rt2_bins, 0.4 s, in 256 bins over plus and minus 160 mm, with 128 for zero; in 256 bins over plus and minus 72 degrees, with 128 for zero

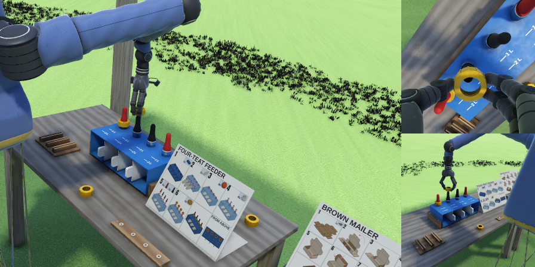R 799 -99 293, 0 0 -100, -89 -45 0, 47, tips 0 -33 176, 15 37 178, -15 35 178. Base. Camera -664 -1280 1093, 79 45 -43, 55 -83 14

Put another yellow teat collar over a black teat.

0 129 130 113 128 128 128 202 128 128 128 128 128 128 128 128 128 128 128 128
